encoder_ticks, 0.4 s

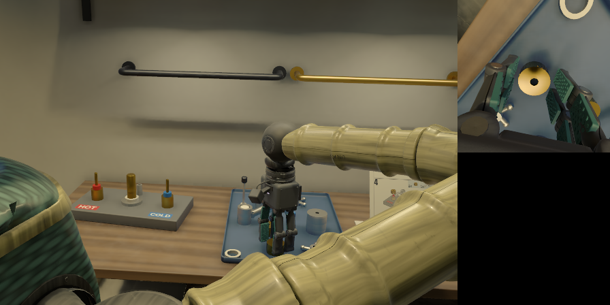R joints 111 47 68 109 102 80 -75, 710 -199 37, 0 0 -100, 73 68 0, 50. Torso joints 493. Base. Camera -203 -393 536, 90 31 -30, 33 -94 2
3314,2586,2823,3287,3205,2958,1190,50,493,0,0,2048

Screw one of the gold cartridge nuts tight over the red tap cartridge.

3313,2586,2822,3287,3204,2957,1191,10,493,0,0,2048
